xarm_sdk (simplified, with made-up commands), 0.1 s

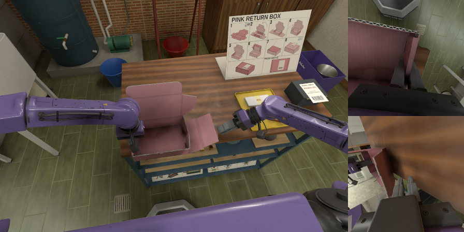R 420 -262 856, -2 81 -59, 3 -59 -81, 12. L 422 111 860, 0 9 -100, 0 100 9, 14. Base. Head -9 57. Camera 119 -11 1489, 53 -8 -84, -15 -99 0
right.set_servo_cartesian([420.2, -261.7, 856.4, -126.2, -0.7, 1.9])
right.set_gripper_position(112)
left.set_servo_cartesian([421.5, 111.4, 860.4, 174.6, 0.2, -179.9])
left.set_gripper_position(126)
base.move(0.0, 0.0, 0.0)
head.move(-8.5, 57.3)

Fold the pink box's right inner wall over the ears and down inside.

right.set_servo_cartesian([420.8, -236.8, 850.0, -124.9, -0.1, -0.1])
left.set_servo_cartesian([421.5, 111.7, 859.6, 174.0, 0.0, -179.9])
left.set_gripper_position(0)
